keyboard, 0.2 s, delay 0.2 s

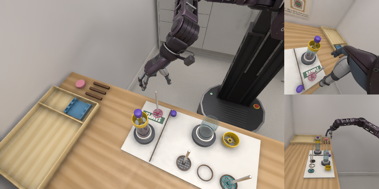R -5 451 349, 2 99 -13, -99 0 -14, 81, tips 13 -8 104, 20 87 105, 5 88 106, -8 34 56, -18 32 50. Base. Camera 677, -10 82 56, 99 12 0

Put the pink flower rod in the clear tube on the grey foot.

> f7 s1 x11 thumb 0 15 1 index 0 -12 0 middle 1 -11 0
